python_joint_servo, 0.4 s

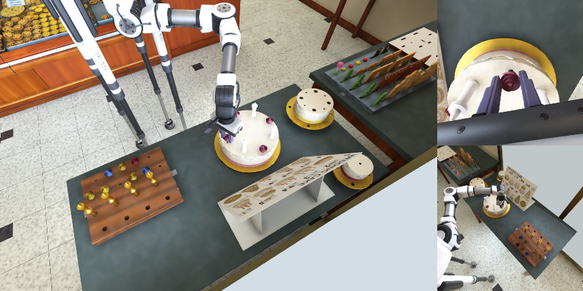R joints -50 90 98 99 93 83 33, 761 17 130, 1 3 -100, -99 -14 -2, 29. Torso joints 688. Base. Camera 1110 -323 825, -42 35 -84, 68 73 -3
arm.servo_j([-0.880, 1.567, 1.706, 1.729, 1.627, 1.454, 0.578])
arm.gripper.move(0.029)
torso.move(0.688)
base.move(0.000, 0.000, 0.000)

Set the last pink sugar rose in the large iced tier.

arm.servo_j([-0.874, 1.542, 1.737, 1.718, 1.654, 1.429, 0.579])
arm.gripper.move(0.026)
